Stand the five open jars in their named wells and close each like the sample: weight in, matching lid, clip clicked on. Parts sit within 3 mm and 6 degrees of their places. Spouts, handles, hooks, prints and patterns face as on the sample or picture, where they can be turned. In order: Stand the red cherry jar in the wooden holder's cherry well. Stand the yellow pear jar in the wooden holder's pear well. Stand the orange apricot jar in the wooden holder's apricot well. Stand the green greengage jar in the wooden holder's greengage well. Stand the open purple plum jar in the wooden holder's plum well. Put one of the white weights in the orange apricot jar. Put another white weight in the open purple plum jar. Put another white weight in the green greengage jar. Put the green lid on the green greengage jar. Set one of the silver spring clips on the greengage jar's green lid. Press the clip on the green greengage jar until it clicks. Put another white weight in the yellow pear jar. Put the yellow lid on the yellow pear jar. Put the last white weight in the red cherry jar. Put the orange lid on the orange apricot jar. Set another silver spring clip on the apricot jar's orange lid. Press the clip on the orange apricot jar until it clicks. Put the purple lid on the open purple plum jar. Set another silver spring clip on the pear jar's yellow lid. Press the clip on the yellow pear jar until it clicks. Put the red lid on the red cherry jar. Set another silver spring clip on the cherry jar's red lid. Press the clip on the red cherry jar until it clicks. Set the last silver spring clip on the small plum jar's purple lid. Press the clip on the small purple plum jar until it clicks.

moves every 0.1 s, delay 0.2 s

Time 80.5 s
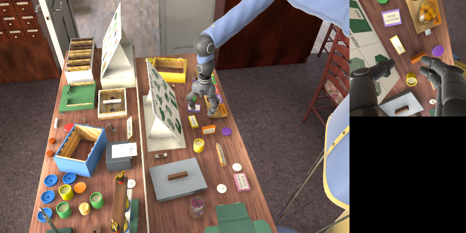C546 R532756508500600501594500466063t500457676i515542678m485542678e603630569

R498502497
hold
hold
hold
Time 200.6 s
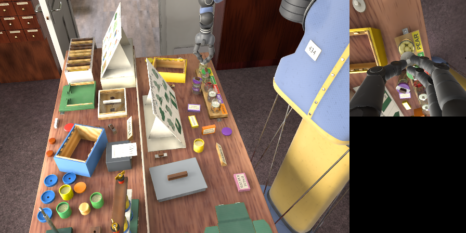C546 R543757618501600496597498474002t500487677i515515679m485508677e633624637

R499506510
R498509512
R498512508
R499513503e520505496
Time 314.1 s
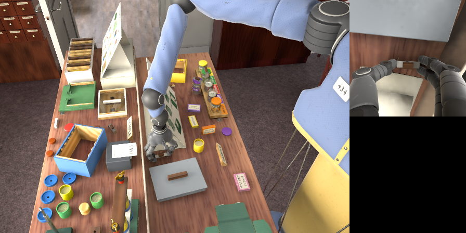C546 R482786465500600500404500472050t500463676i515536678m485535677e504633541

Rt500511498
hold
R499501499
R499497499
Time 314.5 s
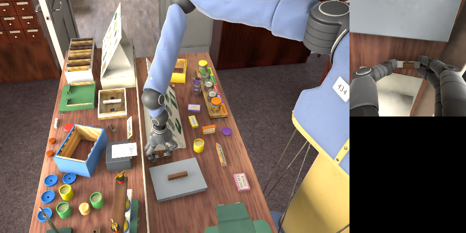C546 R482786465500600500404500472050t500463676i515536678m485535678e504633541

R500490499e513487518
R504480499
R511473499
R525473501501497499500
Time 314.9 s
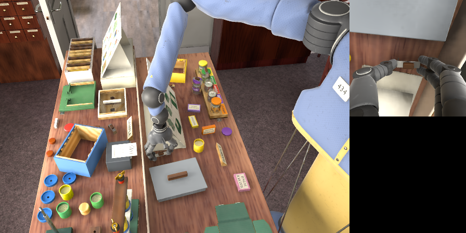C546 R482782465500600500404500472050t500463676i515536678m485535678e505630543

R537478504500494499500
R546483508500488500500e540496541
R549487513500482500500e546500544
R549489518501478499500e548498545
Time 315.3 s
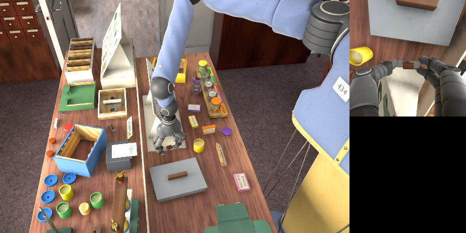C546 R497771467499600500407499463050t500463676i515536678m485535678e513627552

R546490524501475499500e552493545
R543490530500474499500e561488548
R540490534500474499500
R536489539501474499500
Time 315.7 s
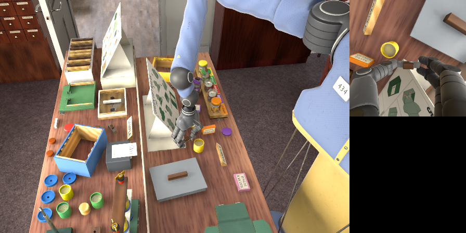C546 R517766477499600500425499433050t500463676i515536678m485535678e529626565

R531489542501474499500
R526489545500474499500
R523490547500474499500
R521490548501474499500
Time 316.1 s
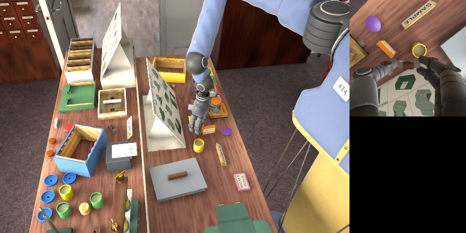C546 R531761494499600500456499410050t500463676i515536678m485534678e556622581

R519489549501474499500e604486529
R518489550501475499500e604484523
R517490549501477499500e602484517
R517490548501482499500
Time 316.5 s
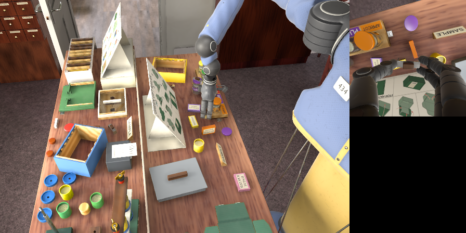C546 R540756515500600500492500400050t500463676i515536678m485534678e587617591

R516493545500488500500
R513500538500494500500
R509505528501498500500e560492499
R504509516
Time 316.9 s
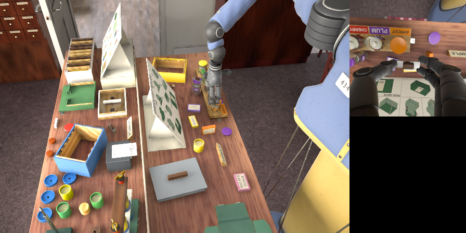C546 R547753534500600499512499401050t500463676i515536678m485534678e612612593

R502509507
hold
R499503499
R499501499
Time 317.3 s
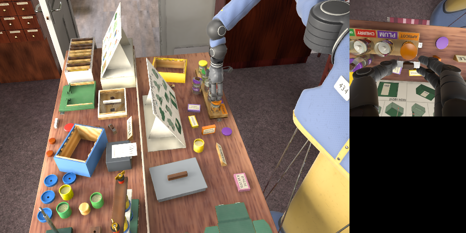C546 R549756539500600500512500401050t500463676i515536678m485534678e615612593

hold
hold
hold
hold
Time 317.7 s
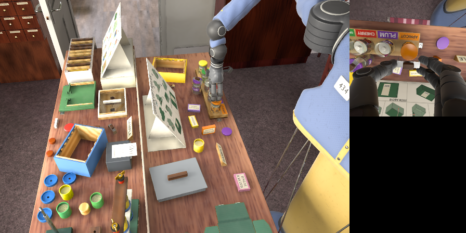C546 R549756540500600500512500401050t500463676i515536678m485534678e615612593

hold
R498500497
hold
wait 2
R504502499
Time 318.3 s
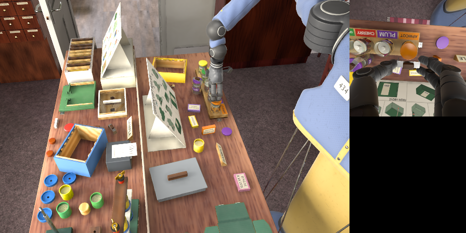C546 R549756539500600500512500401050t500463676i515536678m485534678e615612593

R508505499
R512510500500501500500
R513515499500502500500e536499499
R508517499e531502499
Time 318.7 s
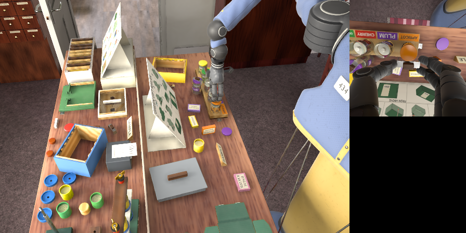C546 R551757539500600500512500401050t500463676i515536678m485534678e617612593

R501517499e525502499
R499513499
R499507498
R500505498
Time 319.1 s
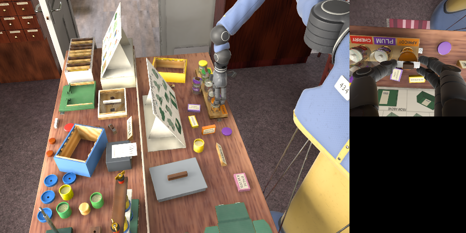C546 R554764540500600500510500400050t500463676i515536678m485534678e616614593

hold
hold
hold
Rt500506499i500495499m500496499
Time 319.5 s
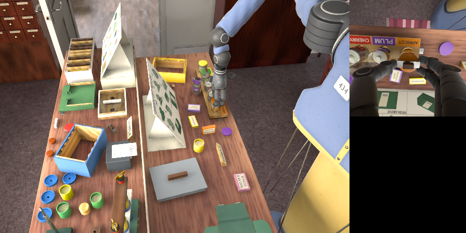C546 R554765540500600500510500401050t500463676i515536678m485534678e616614593

Rt500501500i500499500m500499500
Rt500499500i500502500m500502500
Rt500498500i500503500m500503500
Rt500497500i500504500m500504500
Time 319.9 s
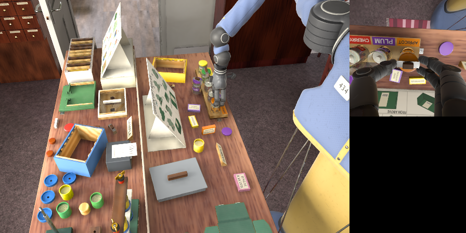C546 R554765540500600500510500401052t500461676i515537678m485535678e616614593

hold
Rt500498500m500502500
hold
Rm500502500
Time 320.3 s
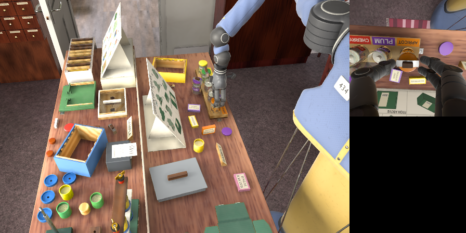C546 R554765540500600500510500401060t500458676i515541678m485539678e616614593

Rm500502500
Rm500502500
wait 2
R499495498
R499489498
R499486499
R499486498t500504500i500496500m500496500e537492498
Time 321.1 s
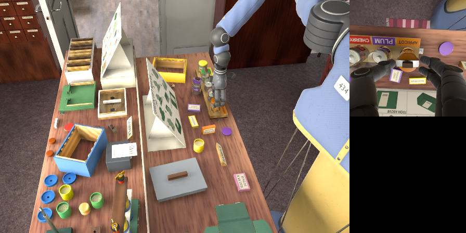C546 R554764540500600500510500400060t500458676i515541678m485541678e617613593

R499488496t500512500i500488500m500489500
R500492493m500489500
R500496490t500503500i500497500m500498500
R500499488t500502500i500498500m500498500
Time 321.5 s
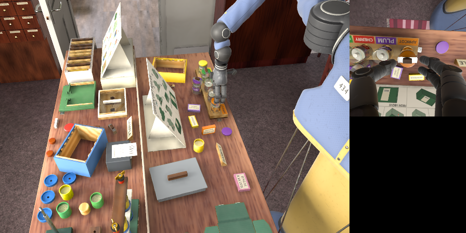C546 R554758539500600500510500401046t500465677i515534678m485534678e619612593

R501501487t500503500i500498500
R501501487t500508498i500494499m500494499
R501502489t500501500i500499500m500499500e527499499
R500503493t500504499i500496499m500496499
